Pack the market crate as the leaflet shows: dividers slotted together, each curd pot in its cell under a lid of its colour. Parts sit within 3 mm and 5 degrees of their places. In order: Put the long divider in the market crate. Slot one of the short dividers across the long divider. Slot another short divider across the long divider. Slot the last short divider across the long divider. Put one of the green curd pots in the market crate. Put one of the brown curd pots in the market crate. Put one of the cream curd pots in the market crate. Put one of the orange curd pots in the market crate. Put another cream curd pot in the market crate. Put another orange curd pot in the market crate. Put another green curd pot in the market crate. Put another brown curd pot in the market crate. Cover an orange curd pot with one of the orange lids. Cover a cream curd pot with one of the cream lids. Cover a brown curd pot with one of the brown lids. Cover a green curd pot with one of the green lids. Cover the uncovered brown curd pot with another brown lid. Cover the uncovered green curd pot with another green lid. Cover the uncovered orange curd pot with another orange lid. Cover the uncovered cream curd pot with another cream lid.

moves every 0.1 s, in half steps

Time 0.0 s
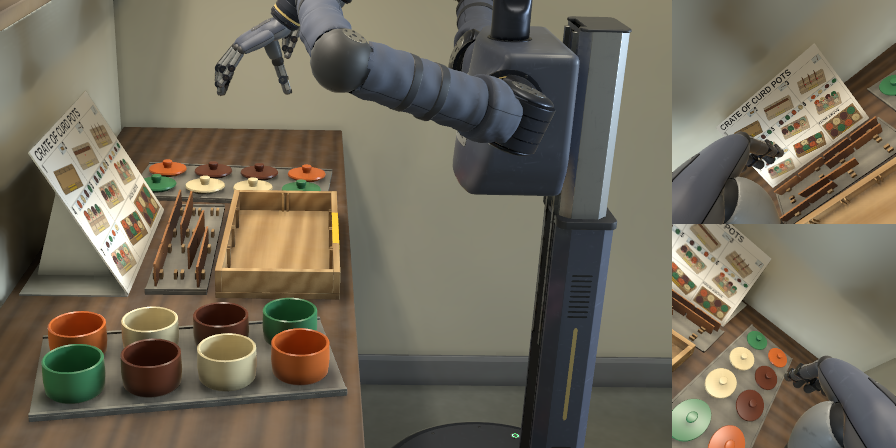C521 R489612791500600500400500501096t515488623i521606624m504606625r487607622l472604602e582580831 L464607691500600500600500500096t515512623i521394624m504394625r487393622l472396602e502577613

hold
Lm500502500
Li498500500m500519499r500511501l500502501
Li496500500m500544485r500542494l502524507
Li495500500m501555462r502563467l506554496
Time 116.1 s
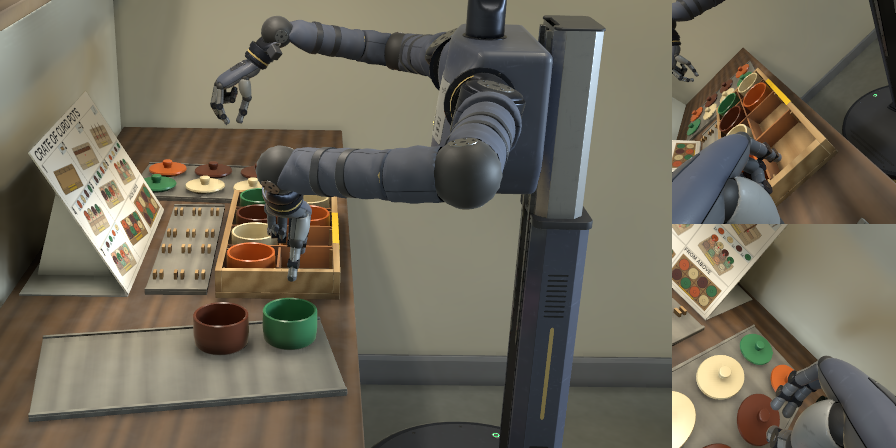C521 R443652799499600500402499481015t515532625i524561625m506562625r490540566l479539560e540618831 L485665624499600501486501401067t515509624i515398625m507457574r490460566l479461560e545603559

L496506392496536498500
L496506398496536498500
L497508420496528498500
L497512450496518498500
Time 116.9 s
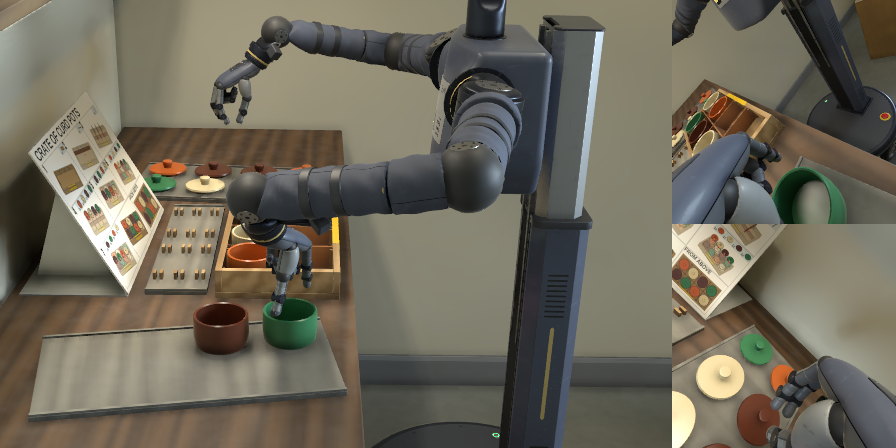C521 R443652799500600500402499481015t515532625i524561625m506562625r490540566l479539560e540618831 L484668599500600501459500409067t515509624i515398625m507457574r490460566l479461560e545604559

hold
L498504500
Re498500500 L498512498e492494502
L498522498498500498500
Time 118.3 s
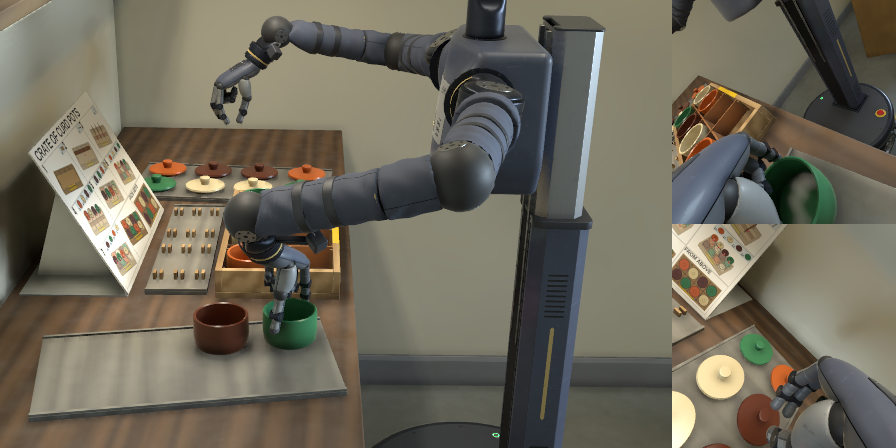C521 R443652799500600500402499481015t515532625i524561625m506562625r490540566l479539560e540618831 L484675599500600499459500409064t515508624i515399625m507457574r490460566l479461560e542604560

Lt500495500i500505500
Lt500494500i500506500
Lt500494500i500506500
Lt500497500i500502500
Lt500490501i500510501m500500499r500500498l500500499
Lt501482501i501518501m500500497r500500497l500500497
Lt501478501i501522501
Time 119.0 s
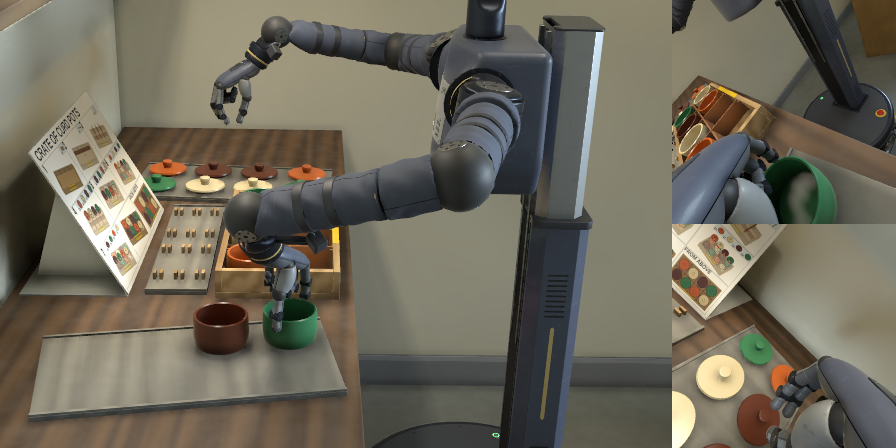C521 R443652799500600500402499481015t515532625i524561625m506562625r490540566l479539560e540618831 L484675599500600499459500409053t515500624i515407625m507456573r490460565l479461559e542604560

Lm500500497r500500497l501500497
L500490502t500477500i501523500m500500497r500500497l501499498
L500474504m500500497l501499498
L501450520500502500500m500500497r500500497l500500498
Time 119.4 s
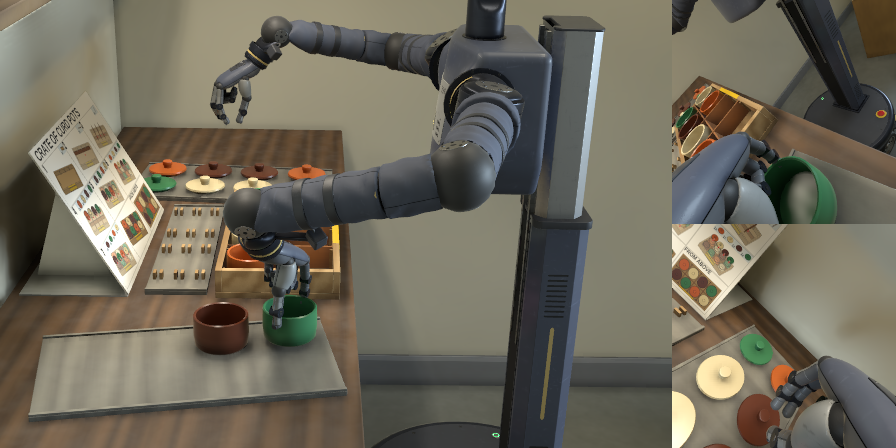C521 R442652799500600500402500481015t515532625i524561625m506562625r490540566l479539560e540618831 L484673599500600499459500409052t515499625i515407625m507456569r490460561l479460555e542604560

L504430542500506500500
L506434568500510500500m500500497r500499497l500500498
L507450593500512500500e469480510
L506468605500512500500t501477500m500500497r500499498l500499498e455478515
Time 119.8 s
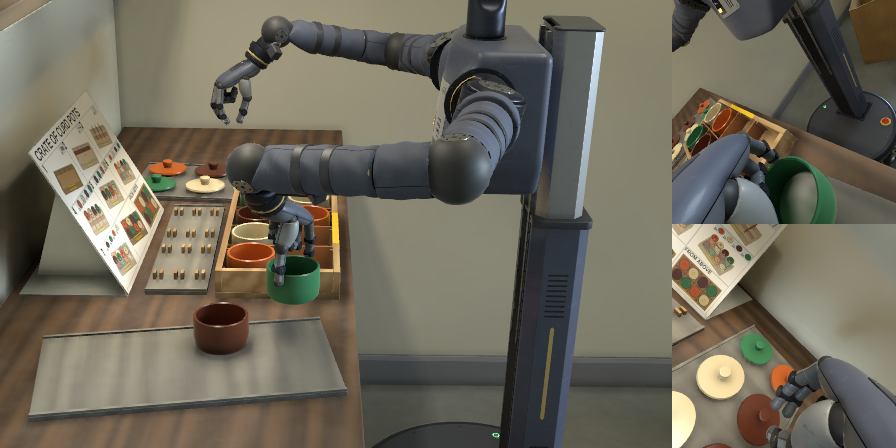C521 R443652799500600500402499481015t515532625i524561625m506562625r490540566l479539560e540618831 L485660613500600499453499412052t515499625i515407625m507456565r490459558l479460553e539601561

L506480609502512500500e443480523
L508490609502514500500
L508496611502514500500m500499499r500499499l500499499
L508500611502514500500
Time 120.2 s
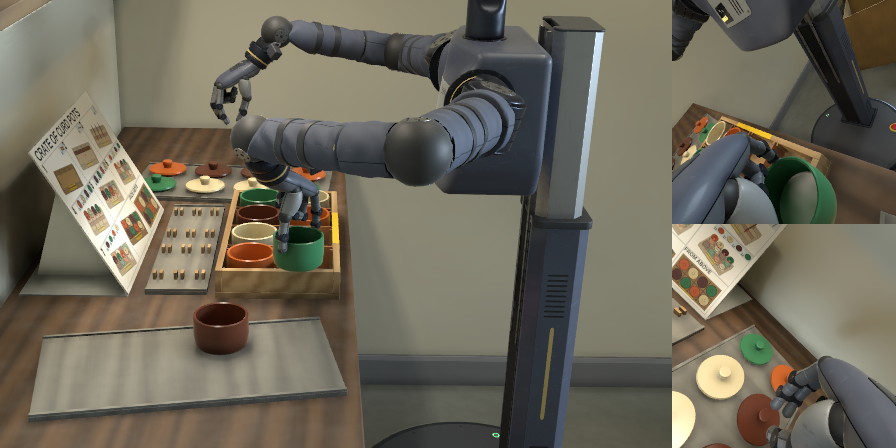C521 R443652799500600500402499481015t515532625i524561625m506562625r490540566l479539560e540618831 L486657637500600499444499417053t515499625i515407625m507456563r490459557l478459552e526597567

L508500611502514500500e423484548
L508500611502512500500r499499499e423482556
L508502613500512500500e420484566
L506504609500514500500e422494572
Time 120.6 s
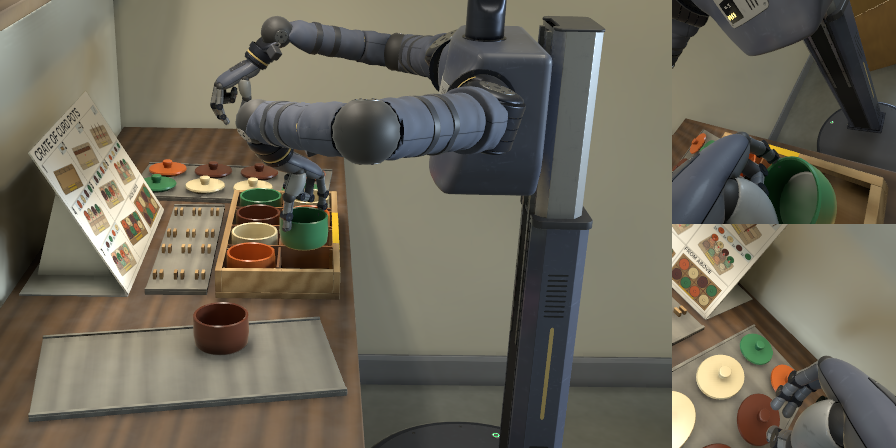C521 R443652799500600500402500481015t515532625i524561625m506562625r490540566l479539560e540618831 L488658661500600499436499423053t515499625i515407625m507455563r490457556l478458551e508593579

L504506602502512500500e430496574
L503508580502508500500e448498561
L503510550502506500500e468504542
L503508524e485504521
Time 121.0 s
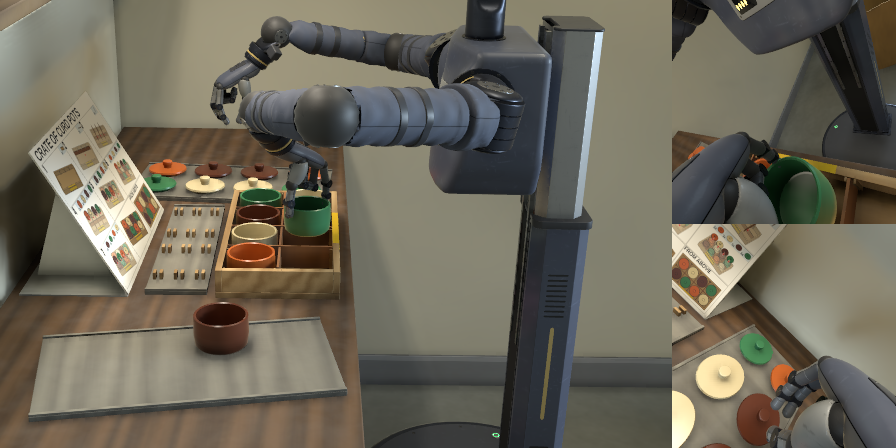C521 R442652799500600500402500481015t515532625i524561625m506562625r490540566l479539560e540618831 L489660679501600499430500428053t515499625i515407625m507455563r489457556l478458551e497593593

hold
hold
hold
L500508500
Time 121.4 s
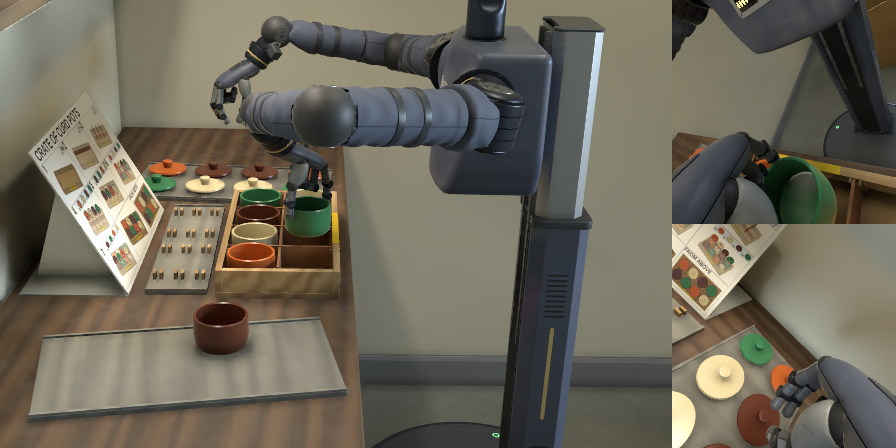C521 R443652799500600500402499481015t515532625i524561625m506562625r490540566l479539560e540618831 L489660679500600500430500428053t515499625i515407625m507455563r489457556l478458551e496593593

L500522500
L500538498
L500546498
L500546500
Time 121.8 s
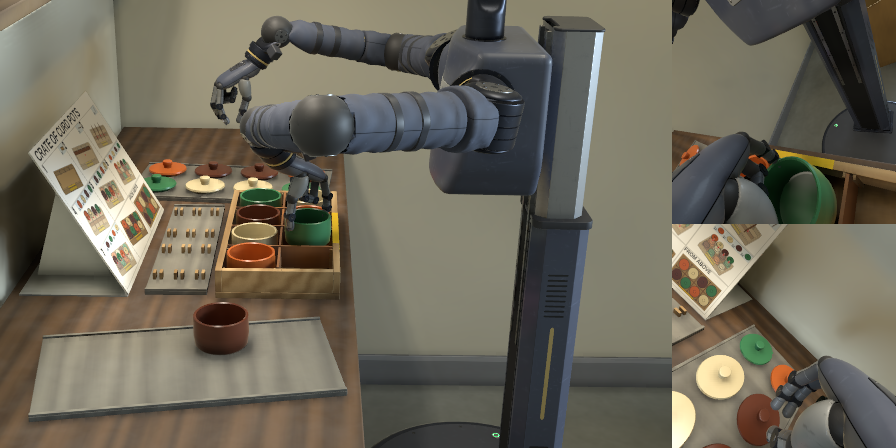C521 R442652799500600500402499481015t515532625i524561625m506562625r490540566l479539560e540618831 L489668679501600500430500428053t515499625i515407625m507455563r489457556l478458551e495598594

L498538500e494514508
L500526500
L500516500
hold
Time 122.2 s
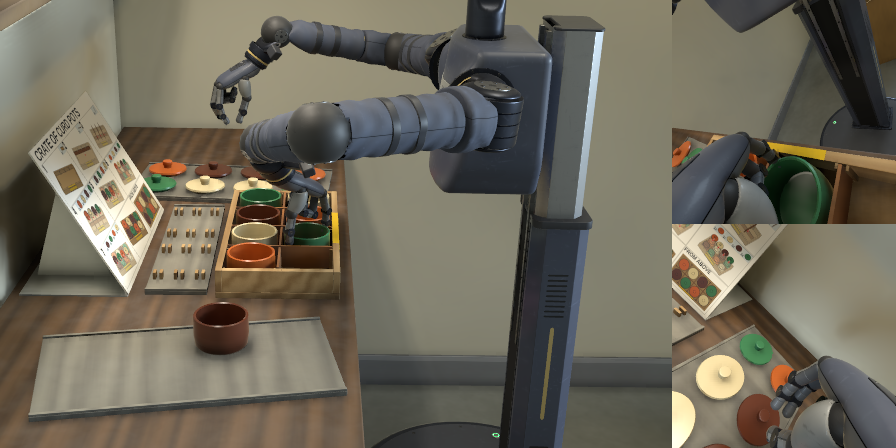C521 R442652799499600500402499481015t515532625i524561625m506562625r490540566l479539560e540618831 L489674679501600500430500428053t515499625i515407625m507455563r489457556l478458551e494600595

hold
L500502498t502483500i501518500
Lt500494501i500506501
Lt500501500i500499500
Lt500502500i500498500
Lt500503500i500497500
Lt500504500i500497500
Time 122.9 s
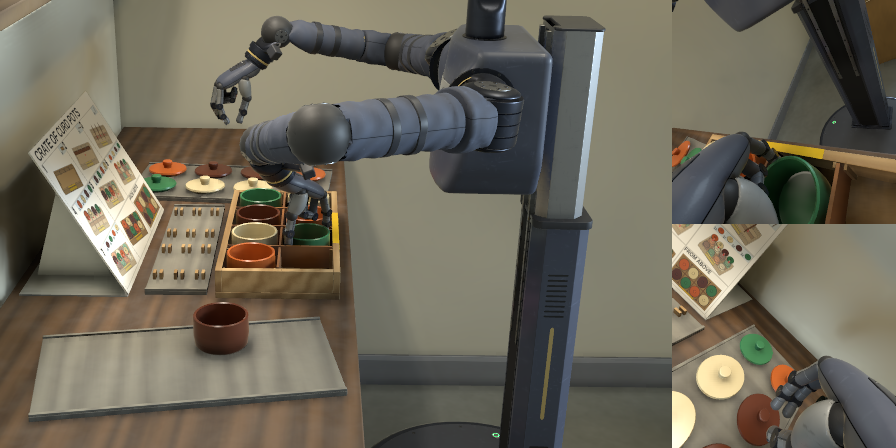C521 R443652799500600500402499481015t515532625i524561625m506562625r490540566l479539560e540618831 L489675679500600500430500428058t515503624i515403625m507455563r489457556l478458551e494600595

Lt500507500i500494500m500501505r500500503l501502502
Lm500500506r500501504l501503503
Lm500500506r500502507l501502506
Lm500500506r500501504
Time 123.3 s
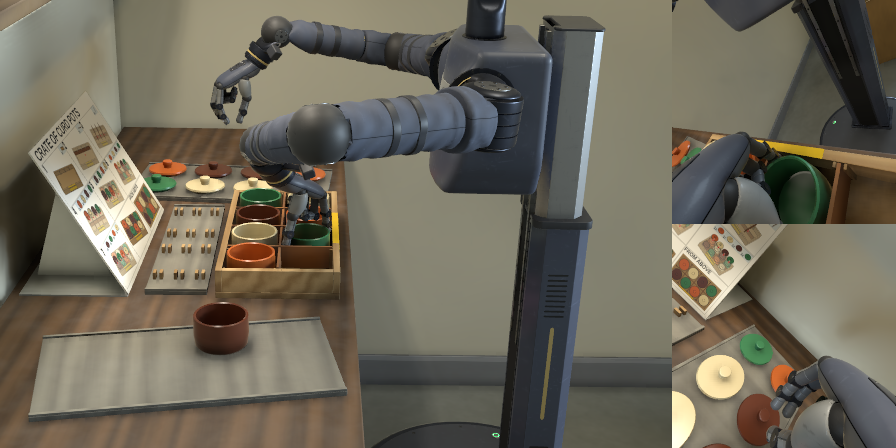C521 R442652799500600500402499481015t515532625i524561625m506562625r490540566l479539560e540618831 L489675679500600500430500428066t515508624i515399625m507456569r490459561l479461556e494600595

L502496502m500501505r500499504l500500503
L502484502i501499500r500500502l500500502
L500472496i501498499r500500502
L491464475l501500502
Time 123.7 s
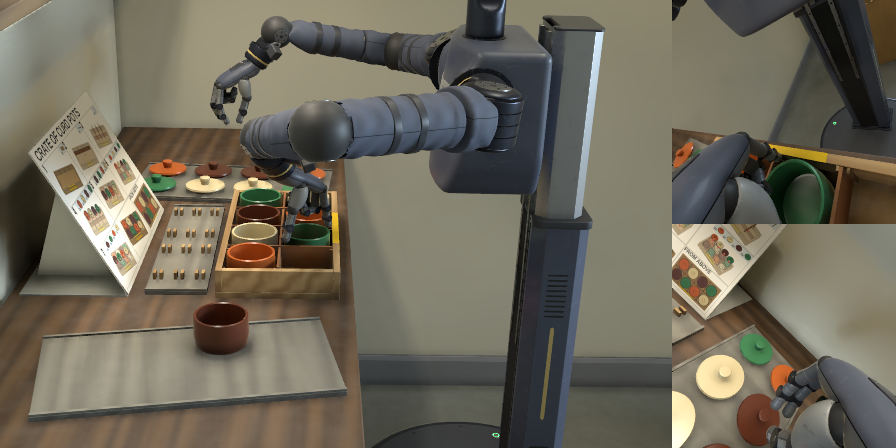C521 R442652799500600500402499481015t515532625i524561625m506562625r490540566l479539560e540618831 L489670678500600500430500428066t515509624i516399625m507457574r490459564l478461558e495599594

L483462451r500501501
L472472424i499498499r500501501e537486456
L465486408m499500501e543494450
L462494400r500500501e543500454
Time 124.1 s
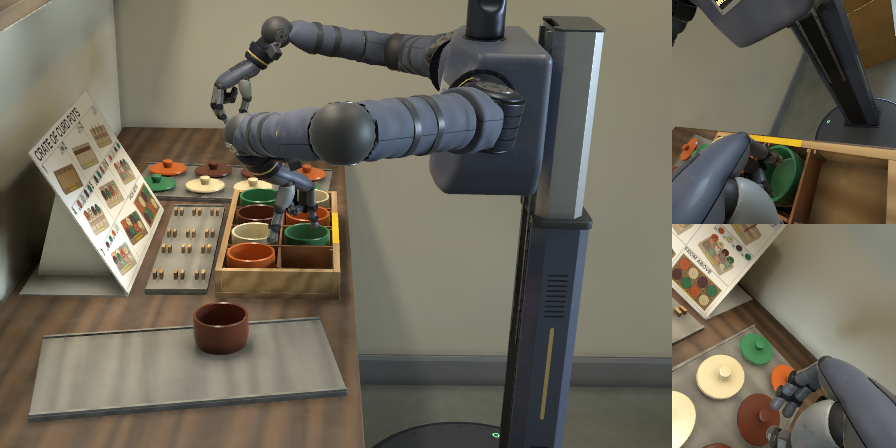C521 R443652799500600500402499481015t515532625i524561625m506562625r490540566l479539560e540618831 L482665661500600500430500428064t515509624i515402626m506457574r490460566l479461560e503597584

L464498400i500496499
L464500400
L462500400
L462500400e527500478
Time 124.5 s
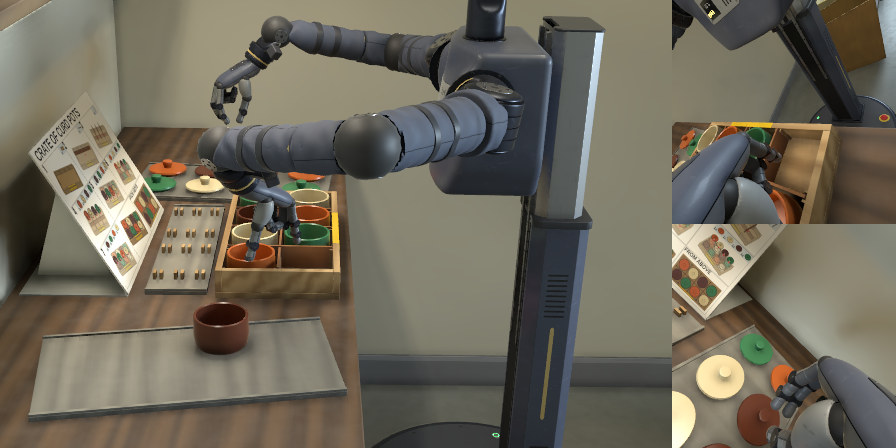C521 R443652799499600500402499481015t515532625i524561625m506562625r490540566l479539560e540618831 L474665639500600501430501428066t515509624i515398625m506457574r490459566l479461560e511599576

L462502398e519498485
L462500400e517504487
L464502400e508508492
L462502400e506502496
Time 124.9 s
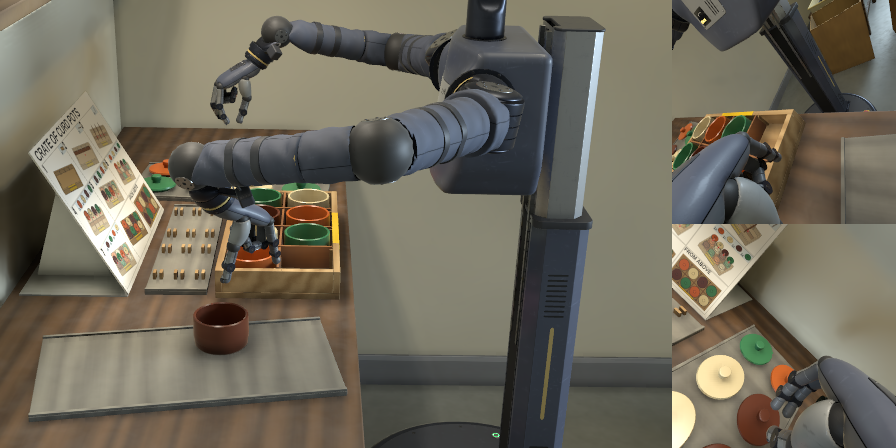C521 R443652799499600500402499481015t515532625i524561625m506562625r490540566l479539560e540618831 L467665620500600501430501428066t515509624i515398625m506457574r490459566l479461560e515599573

L462502400e498502502
L463504406e490504507
L467508414
L476510437
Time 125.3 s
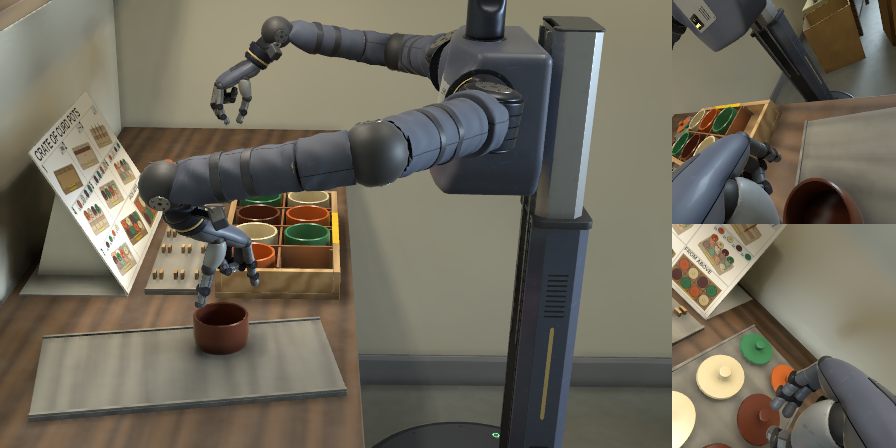C521 R443652799500600500402499481015t515532625i524561625m506562625r490540566l479539560e540618831 L459666597500600501430501428066t515509624i515398625m506457574r490459566l479461560e514601574

L484512463
L493508486
L498502496
L500500500
hold
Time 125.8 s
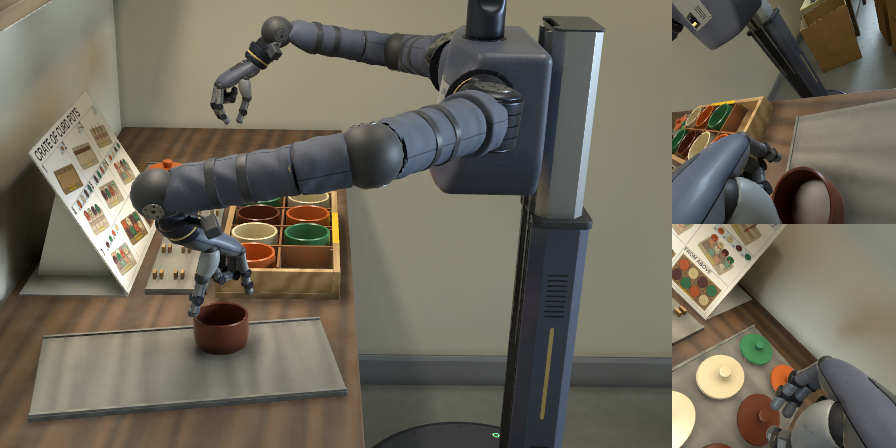C521 R443652799500600500402499481015t515532625i524561625m506562625r490540566l479539560e540618831 L457668594500600500430500428066t515509624i515398625m506457574r490459566l479461560e512602575

L500502500
L500508500
L498516500
L498524500
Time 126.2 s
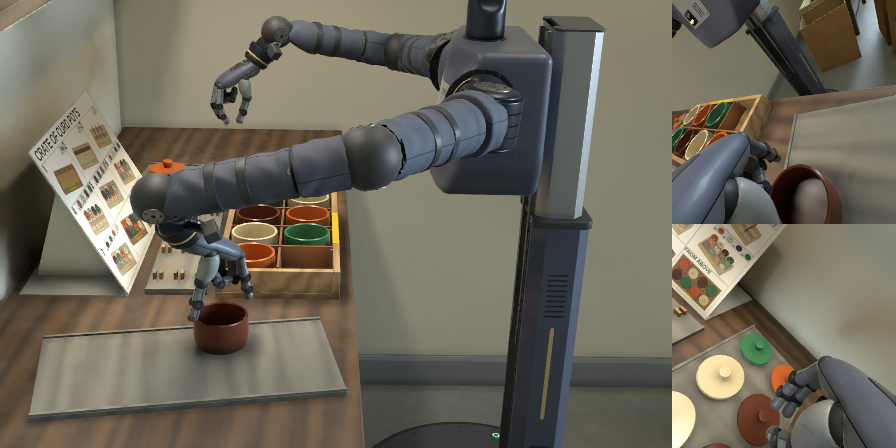C521 R443652799499600500402499481015t515532625i524561625m506562625r490540566l479539560e540618831 L457670594500600500430500428066t515509624i515398625m506457574r490459566l479461560e512603575

L498530500
L498528500
L498520500500502502500
hold
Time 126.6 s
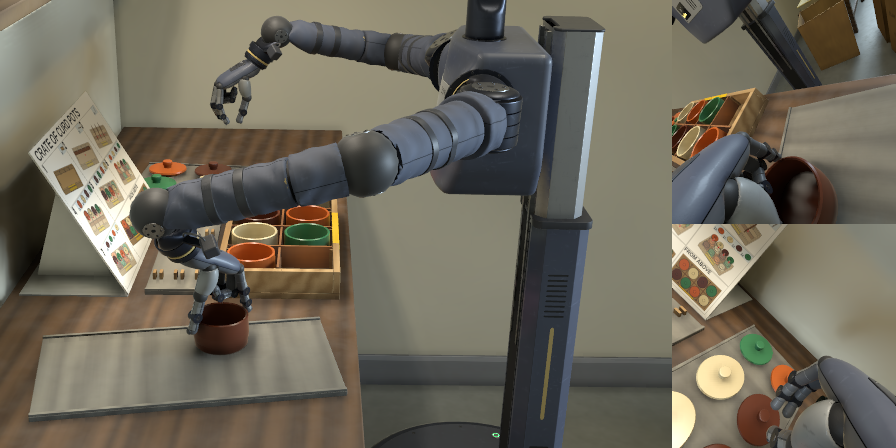C521 R442652799500600500402499481015t515532625i524561625m506562625r490540566l479539560e540618831 L457675594500600500430500429066t515509624i515398625m506457574r490459566l479461560e511605576

L500502500500500500500
hold
hold
Lt500495500i500504500
Lt500494500i500505500
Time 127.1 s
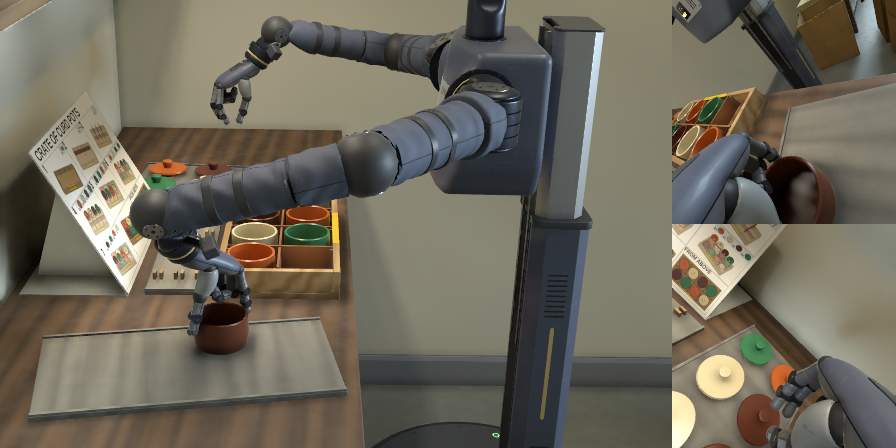C521 R442652799500600500402499481015t515532625i524561625m506562625r490540566l479539560e540618831 L457675594500600500430500429062t515506624i515401625m506457574r490459566l479461560e511605576

Lt500494500i500505500
Lt500495500i500505500
Lt500499500i500506500
Lt500495501i500504501
Lt500487501i500511501m501500498r500500498l500500498
Lt501478501i501518501m501500497r500500497
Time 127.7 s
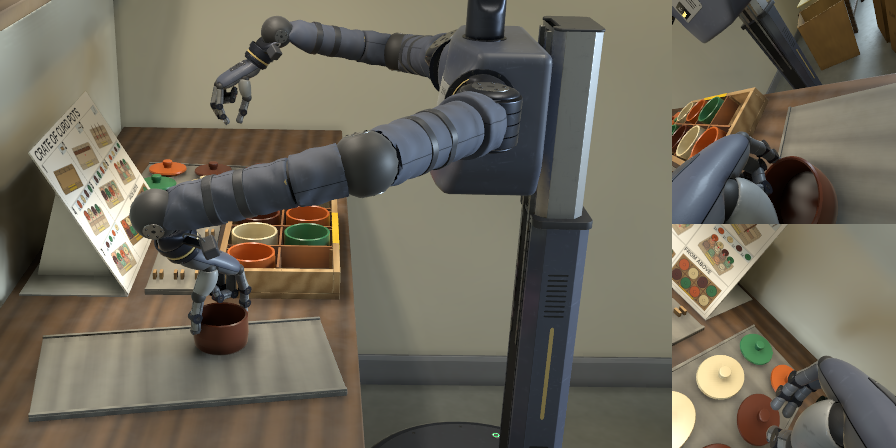C521 R443652799500600500402499481015t515532625i524561625m506562625r490540566l479539560e540618831 L457675594500600500430500429055t515502624i515406625m506457573r490459565l479461559e511605576

L500496500t501476501i501521501m500500497l501500497
L502484502t501476500i501522500m500500497r500500497
L504466506m500500497r500500497l501499497e506478496
L513444523m500500497
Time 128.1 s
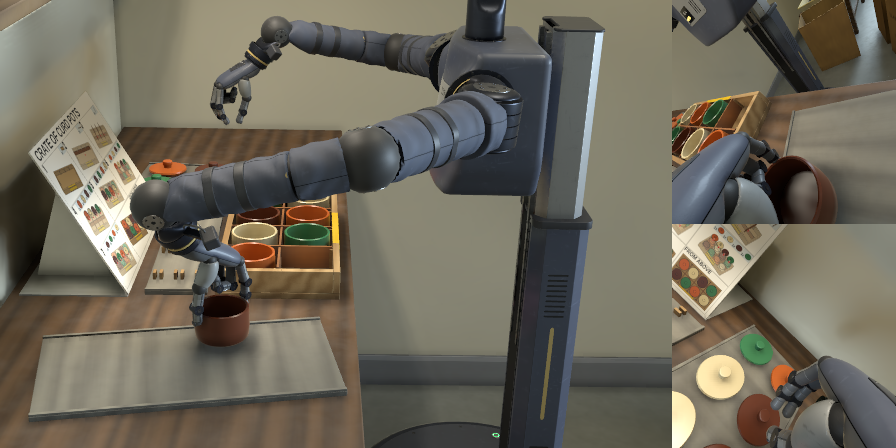C521 R442652799500600500402500481015t515532625i524561625m506562625r490540566l479539560e540618831 L457671595500600500430500429053t515500625i515407625m506457569r490460561l479460555e511603576

L525430546m500500497r500500497l500500498
L538436568m500500497l500500498
L545454583
L551472591m500500497r500499497l500499498e521486487
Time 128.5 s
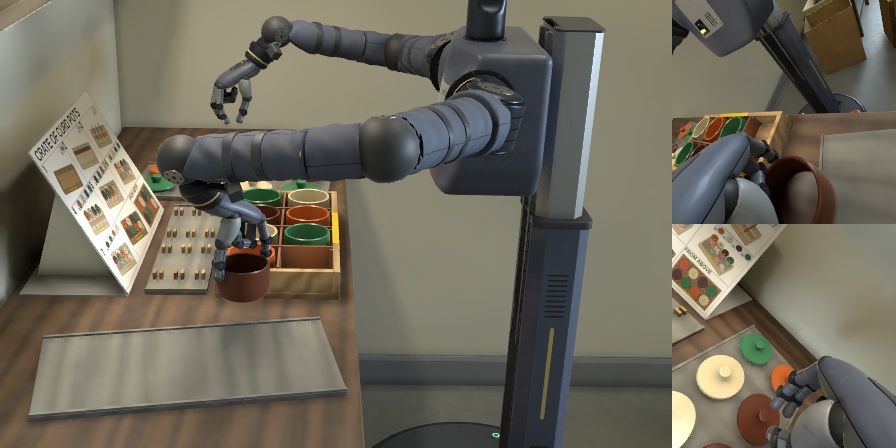C521 R443652799500600500402499481015t515532625i524561625m506562625r490540566l479539560e540618831 L466659610499600499430499429053t515500624i515407625m506457566r490460559l479460553e517598572

L553484597e512488493
L552494599e504492498
L553498597m500499498r500499499l500499499e498496502
L553500597e492498506
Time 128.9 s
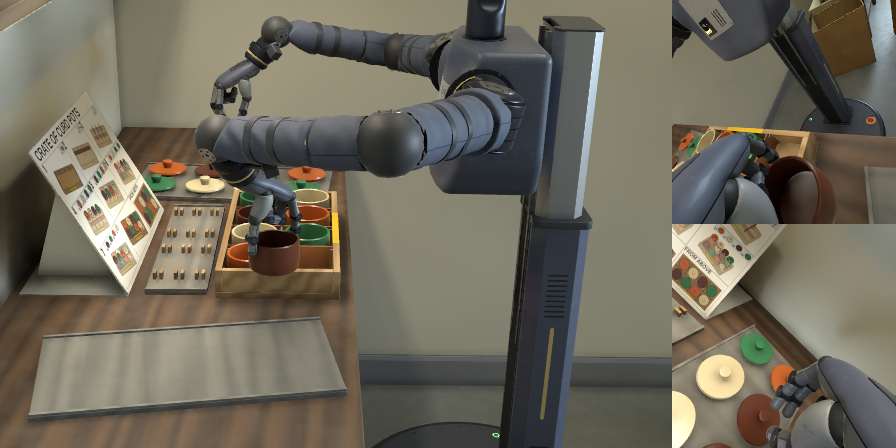C521 R443652799500600500402500481015t515532625i524561625m506562625r490540566l479539560e540618831 L477657632500600499430499429054t515500624i515407625m506456563r490458557l478459552e519596571

L553502597e483496511
L551506595m500499500r499499499e477494517
L547508587e475494519
L534510564
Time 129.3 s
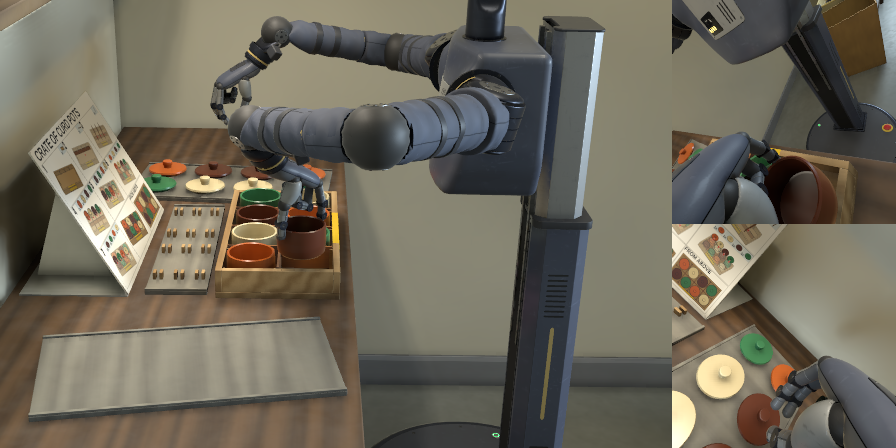C521 R443652799500600500402500481015t515532625i524561625m506562625r490540566l479539560e540618831 L488659651500600499430499429054t515500624i515406625m506455563r490458556l478459551e514595574

L520510539
L509508519
L502502504502500500500
hold
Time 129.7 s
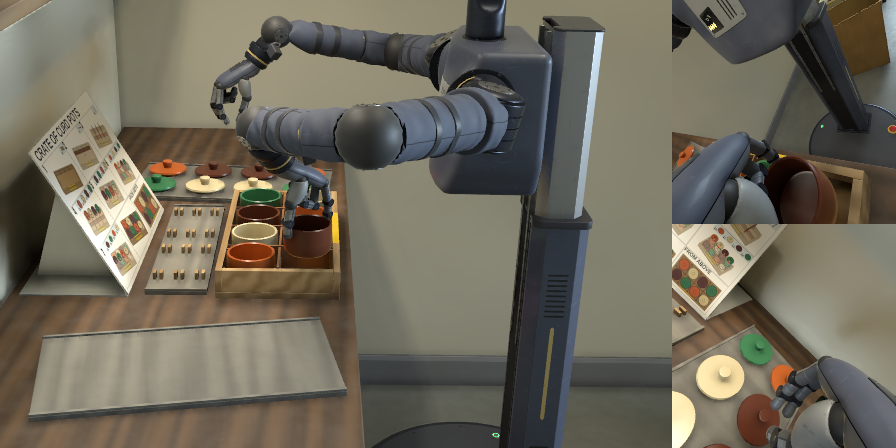C521 R442652799500600500402499481015t515532625i524561625m506562625r490540566l479539560e540618831 L489660654500600500430500429054t515500624i515407625m506455563r489458556l478459551e512595576

L500500500
hold
L500510500
L500522500
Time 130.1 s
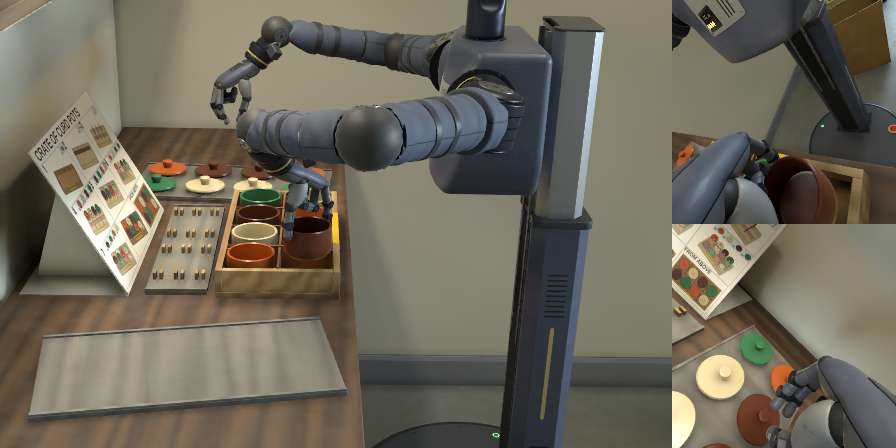C521 R443652799500600500402499481015t515532625i524561625m506562625r490540566l479539560e540618831 L489662654500600500430500429054t515500624i515407625m506455563r489458556l478459551e512596576

L500536500
L500546500
L498546502e490514507
L500538502e489508509
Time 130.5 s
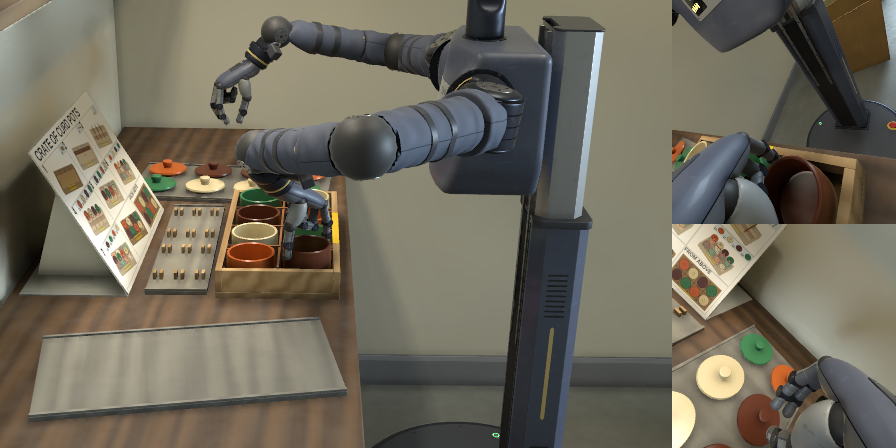C521 R442652799500600500402499481015t515532625i524561625m506562625r490540566l479539560e540618831 L489671655500600500430500429054t515500624i515407625m506455563r489458556l478459551e510600577

L500526500
L500516498
L500508500
hold
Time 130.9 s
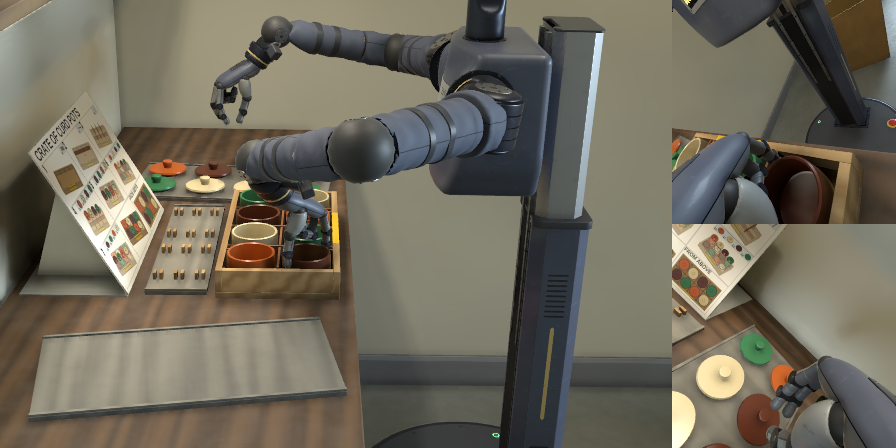C521 R443652799499600500402499481015t515532625i524561625m506562625r490540566l479539560e540618831 L489674654500600500430500429054t515500624i515407625m506455563r489458556l478459551e509601578

hold
hold
Rt500492500i499508501m500508500 Lt500489501i501511501
Lt500499500i500499500
Ri500506500 Lt500501500i500498500
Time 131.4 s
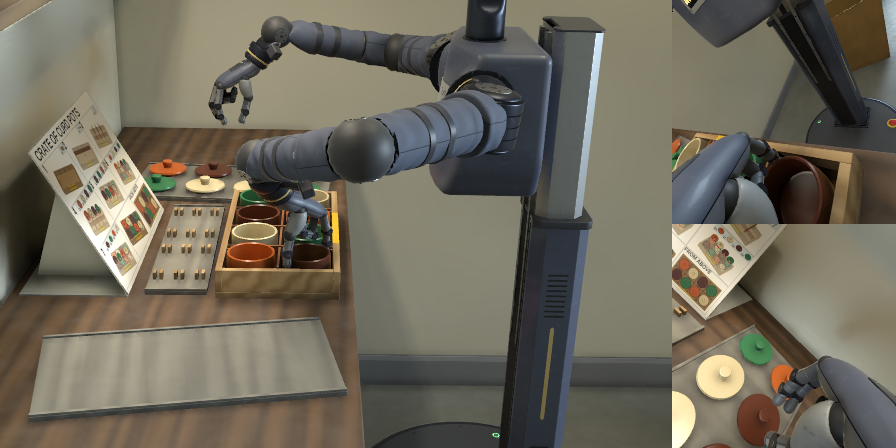C521 R443652799500600500402499481028t515525625i523568626m506568625r490540566l479539560e540618831 L489674655500600500430500429057t515502624i515405625m506455563r489458556l478459551e509601578

Lt500502500i500497500
Lt500503500i500497500
Lt500506500i500494500m500501503r500501502l500501502
Lm500501507r501503503l500501504
Lm500502507r500502506l500501503
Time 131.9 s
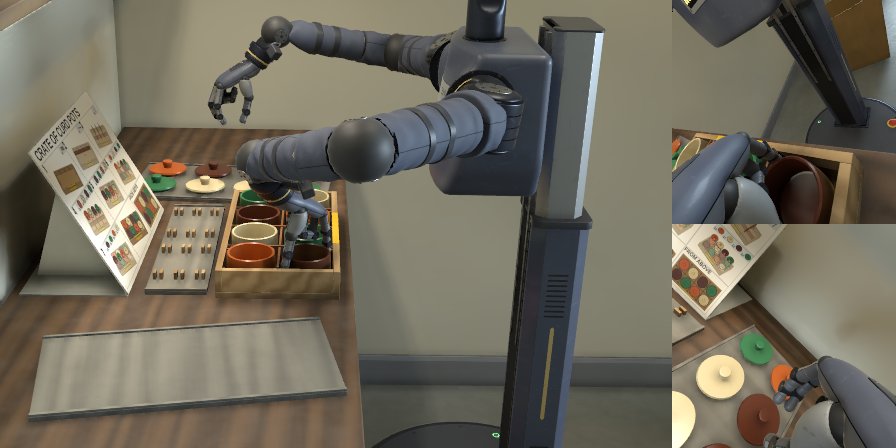C521 R443652799500600500402499481030t515524625i524569625m506570625r490540566l479539560e540618831 L489674655500600500430500429062t515506625i515401626m506456566r490459558l478459553e509601578

Li500497499m500500506r500501504l501501505
Lt500504499i500496499m500500505r500500503
R494502500 L500492498t500505499r500500502l501501504
R484508501 L500480498i500495499r500500502l500500502
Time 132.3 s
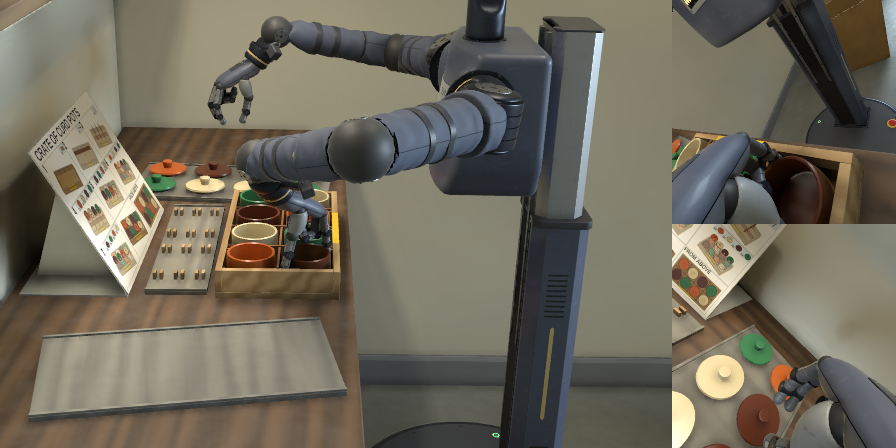C521 R442652799500600500402499482030t515524625i524569625m506570625r490540566l479539560e540618831 L489674654500600500430500429062t515506625i515400625m506456573r490460563l479461558e509601577

R468518504 L498458498500498500500t500506498r500500502
R445530509 L494436492500494500500t500502500i500499500r500500502
R429538510 L487428479500486500500t500499500i500501500r500500502l501500501e529472480
R419544509 L478436463500474500500t500498501e540476474
